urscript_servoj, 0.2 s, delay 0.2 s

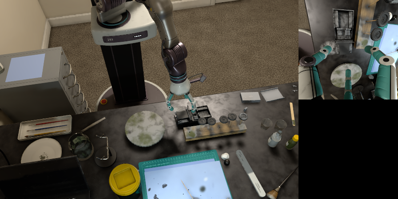R joints -30 52 101 11 55, 448 223 108, 23 13 -96, 89 -44 15, 80, tips 0 -47 123, 40 23 123, -40 23 123. Torso joints 648. Camera 987 64 911, -59 3 -81, 14 99 -6
servoj([-0.5196, 0.9121, 1.7582, 0.2005, 0.9623])
rq_move(83)
set_thumb([0.000, -0.047, 0.123])
set_index([0.040, 0.023, 0.123])
set_middle([-0.040, 0.023, 0.123])
set_torso([0.648])

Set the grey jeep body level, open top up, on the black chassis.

servoj([-0.5193, 0.6961, 2.1802, -0.2742, 0.9647])
rq_move(82)
set_thumb([0.000, -0.048, 0.123])
set_index([0.040, 0.024, 0.123])
set_middle([-0.041, 0.024, 0.123])
